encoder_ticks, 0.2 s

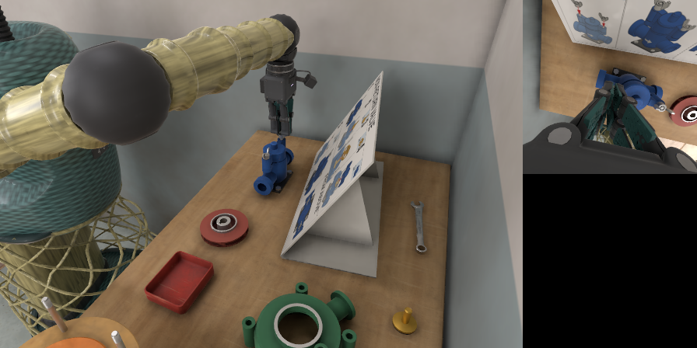R joints 112 15 80 100 110 83 -86, 650 143 138, 0 0 -100, -21 -98 0, 2. Torso joints 464. Camera 798 -665 569, -20 79 -58, 97 22 -4
3323,2224,2958,3189,3302,2988,1069,2,464

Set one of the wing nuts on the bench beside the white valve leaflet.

3325,2224,2960,3188,3304,2990,1068,0,464
